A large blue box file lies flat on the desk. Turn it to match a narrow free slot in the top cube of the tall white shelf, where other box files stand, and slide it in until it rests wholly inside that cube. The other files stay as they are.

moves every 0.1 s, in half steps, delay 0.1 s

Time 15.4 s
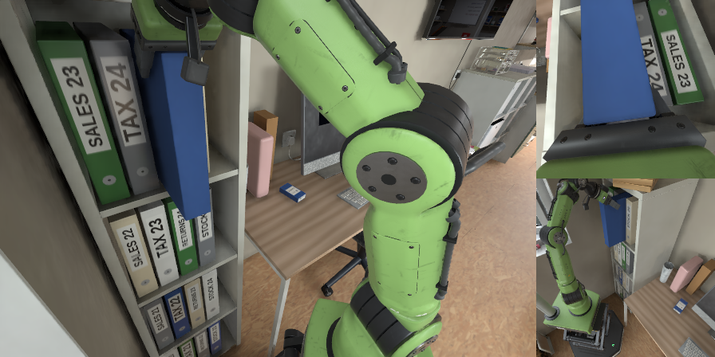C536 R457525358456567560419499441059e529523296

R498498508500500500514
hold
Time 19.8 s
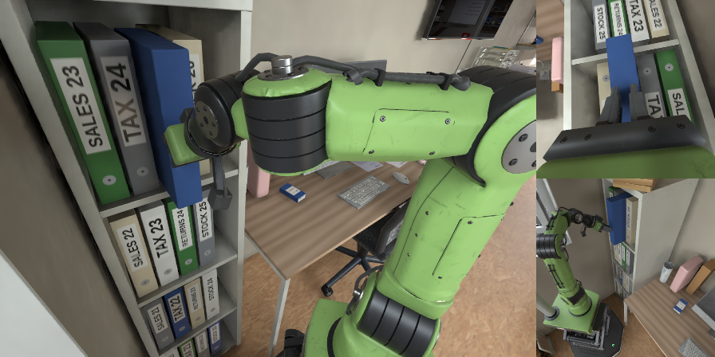C536 R464560348455564562419500441018e550518301

R470496548500500502500
R470496548
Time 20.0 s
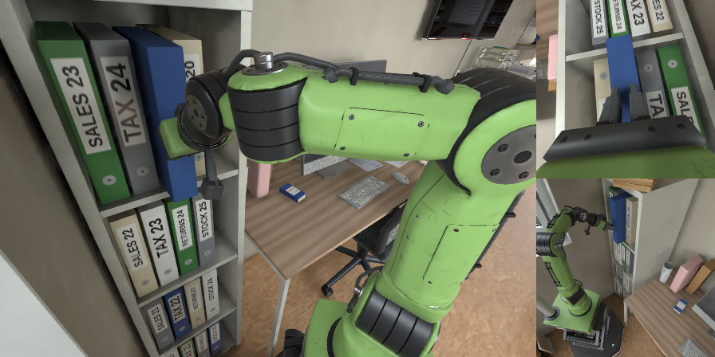C536 R460560353455564562419500441018e547518298

R468496548
R470496546
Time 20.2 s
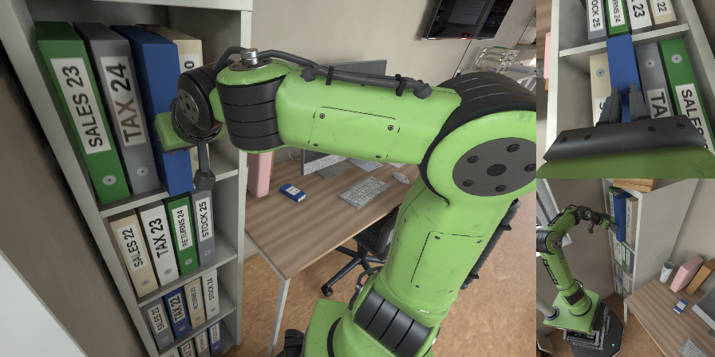C536 R456560358455564562419500441018e540520294

R474496540
R482496530
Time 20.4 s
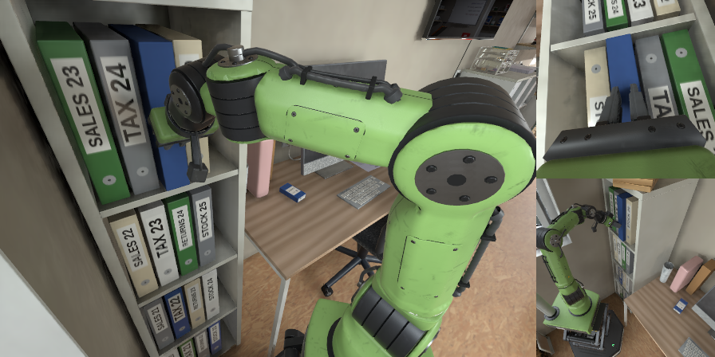C536 R453560363455564562419500441018e535521294

R490498522
R496498514
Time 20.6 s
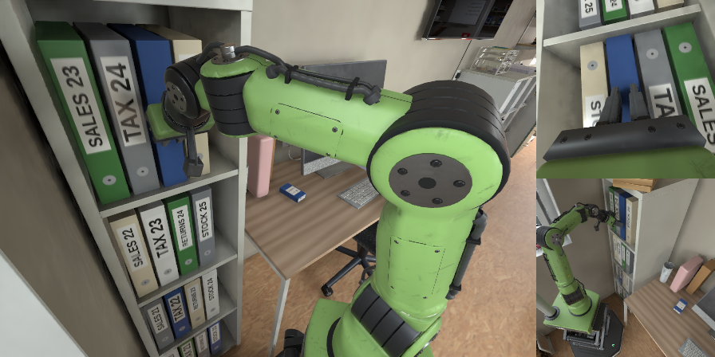C536 R452560364455564562419500441018e533521294

hold
hold
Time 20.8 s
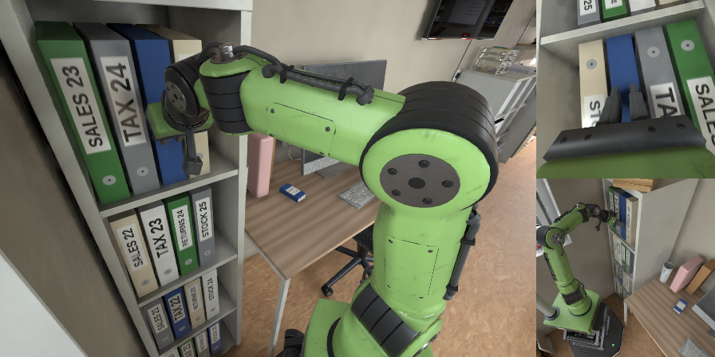C536 R451560365455564562419500441018e532522294

R502496500
R506490494
R514482486500500500540
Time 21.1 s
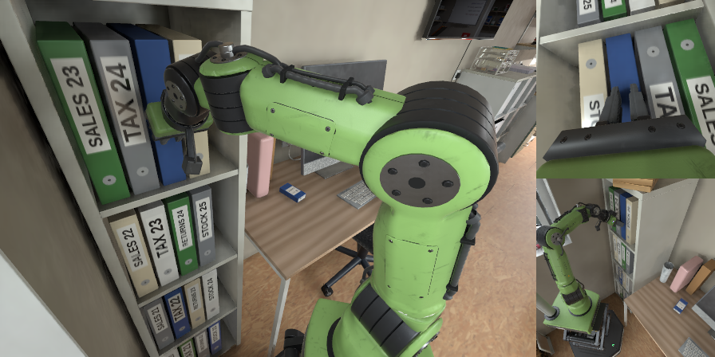C536 R451559365455564562419500441018e533521294

R524468472500500500540
R530458462500500500540
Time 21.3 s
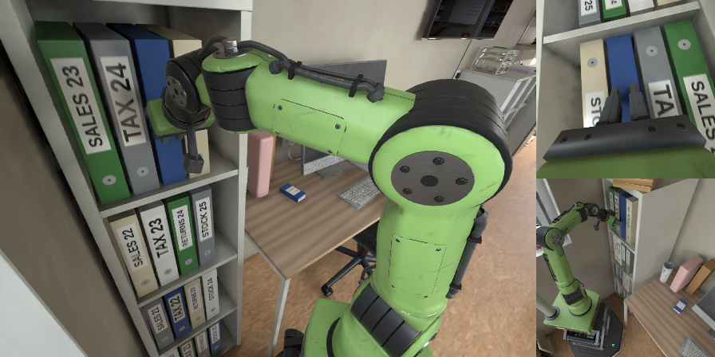C536 R453557363455564562419500441018e534521294

R536452456500500500540
R538450454500500500540
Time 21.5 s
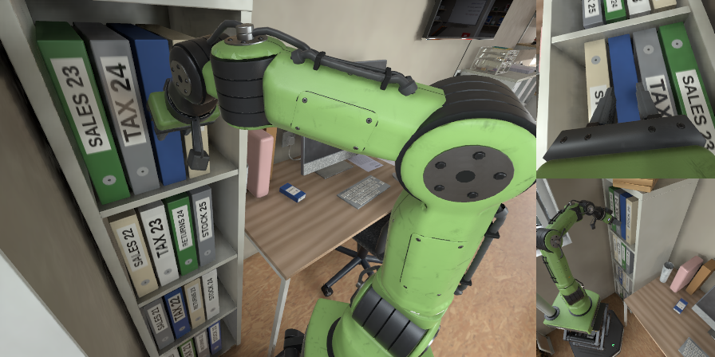C536 R457551357454564562419500441051e541519294

R536450456500502500540
R534454458500502500528
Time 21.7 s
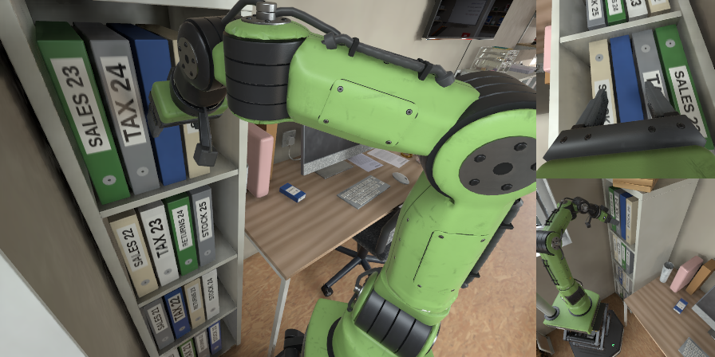C536 R460547354454564562419500441073e543519295

R526466468
R518478480
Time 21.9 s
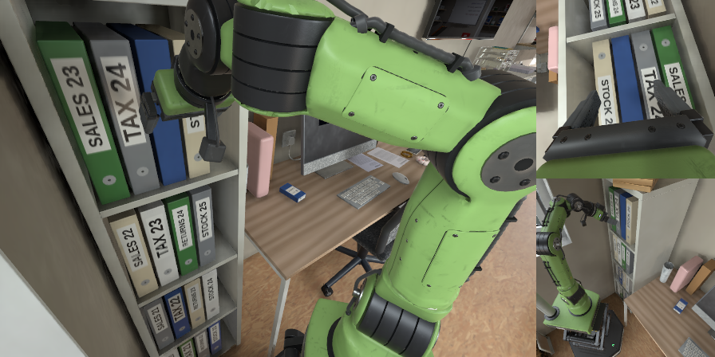C536 R463543349454564562419499441094e546518296

R512488490
R506494496500500498500
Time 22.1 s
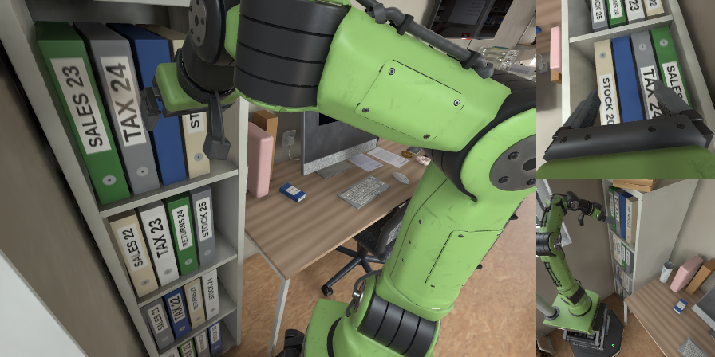C536 R464541347454564562419500441094e546518296

hold
hold
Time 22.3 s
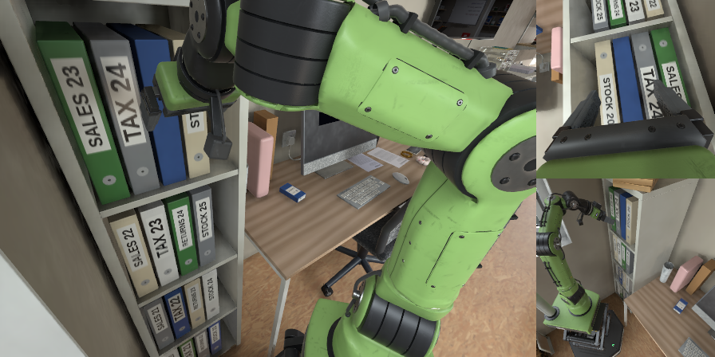C536 R464541347455564562419500441094e546518296

hold
hold
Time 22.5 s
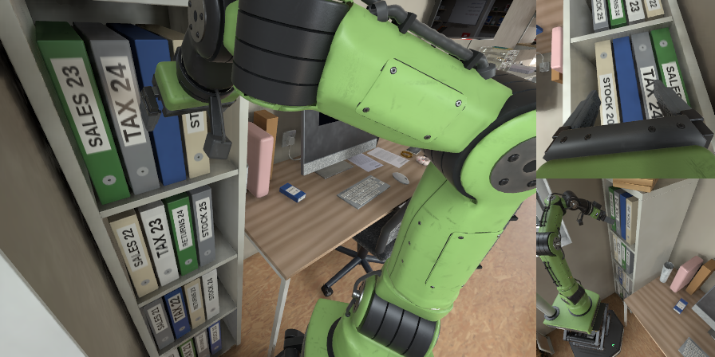C536 R464541347455564562419500441094e546518296

R502498502
hold
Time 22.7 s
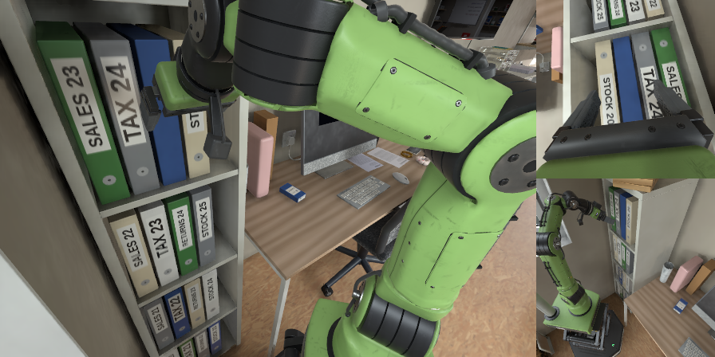C536 R464541347455564562419500441094e546518296

hold
hold
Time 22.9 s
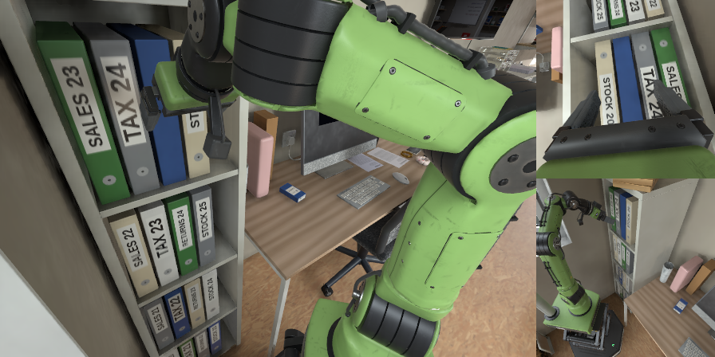C536 R464541347455564562419500441094e546518296

hold
hold
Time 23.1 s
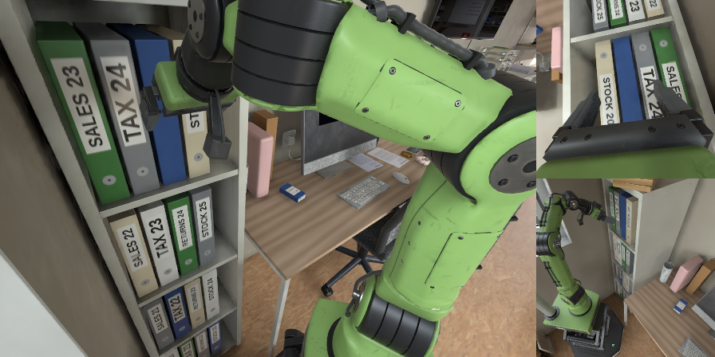C536 R464541347455564562419500441094e546518296

hold
hold
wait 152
done
